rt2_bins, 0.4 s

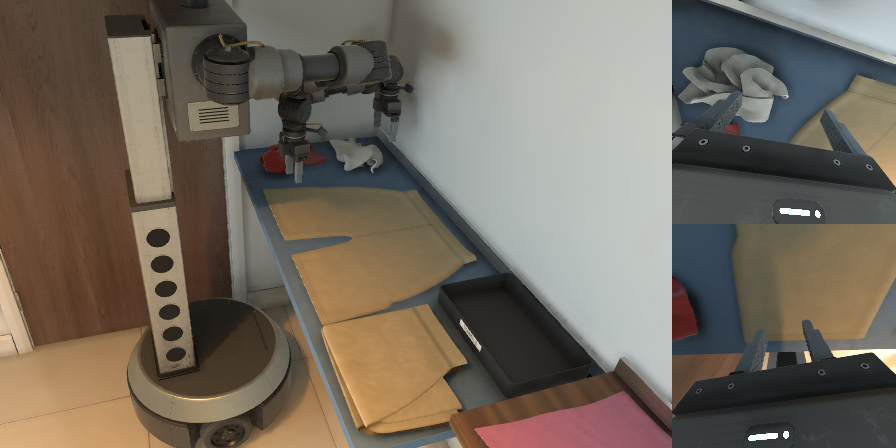R 296 -13 104, 0 0 -100, 15 -99 0, 50. L 649 112 150, 0 0 -100, 0 -100 0, 110. Base. Camera -152 -1424 924, 32 77 -56, 93 -36 5

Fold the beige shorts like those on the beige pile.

0 106 164 107 127 129 100 139 128 128 128 128 128 128 0 128 128 128
